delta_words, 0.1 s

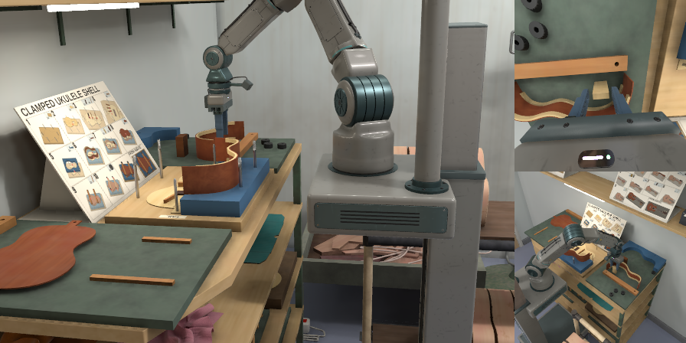R -119 377 1703, 0 100 0, -20 0 -98, 42. Base. Camera 1346, -1 28 96, 100 4 0

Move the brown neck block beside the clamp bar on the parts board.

R left 23 up 16 away 4 B500500500
